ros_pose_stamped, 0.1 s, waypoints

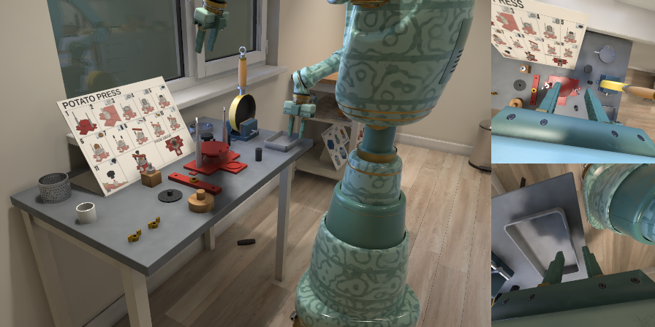R 314 -40 813, 0 20 -98, -100 2 0, 35. L 535 221 1146, 34 -1 -94, -5 -100 0, 46. Base. Camera -235 1191 1312, 48 -77 -42, -84 -54 1
right_pose: {position: {x: 0.3140, y: -0.0401, z: 0.8130}, orientation: {x: -0.696, y: 0.711, z: 0.069, w: 0.071}}
right_gripper: {position: 0.0349}
left_pose: {position: {x: 0.5349, y: 0.2211, z: 1.1459}, orientation: {x: 0.985, y: -0.023, z: 0.171, w: 0.003}}
left_gripper: {position: 0.0458}
base: {forward: 0.0000, left: 0.0000, turn_left: 0.000}

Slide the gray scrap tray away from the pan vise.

right_pose: {position: {x: 0.3140, y: -0.0401, z: 0.7870}, orientation: {x: -0.695, y: 0.712, z: 0.068, w: 0.073}}
left_pose: {position: {x: 0.5351, y: 0.2219, z: 1.1453}, orientation: {x: 0.985, y: -0.024, z: 0.170, w: 0.003}}
left_gripper: {position: 0.0448}
base: {forward: 0.0001, left: 0.0002, turn_left: 0.000}
